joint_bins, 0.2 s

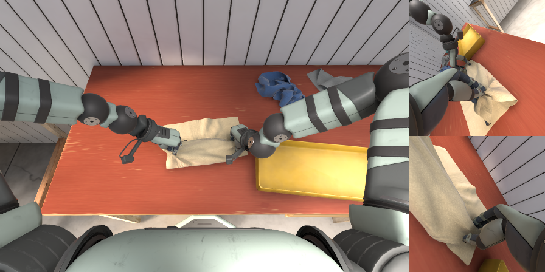R joints 105 27 39 124 28 46 -28, 428 -109 876, 0 0 -100, 96 28 1, 21, tips 13 17 105, 18 51 107, 3 50 108, -11 38 102. L joints 119 39 32 125 9 -6 -101, 372 102 936, 0 0 -100, -8 100 0, 0, tips 13 -41 104, 20 -46 107, 3 -40 106, -11 -38 102. Torso joints 801. Base. Head 0 62. Camera 120 1 1514, 47 0 -88, 0 -100 0

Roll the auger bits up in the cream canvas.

134 130 129 134 131 124 128 21 129 129 127 128 128 128 127 127 127 128 128 128 129 128 128 130 128 129 129 0 128 128 128 128 128 128 128 128 128 128 128 128 128 128 128 128 128 128
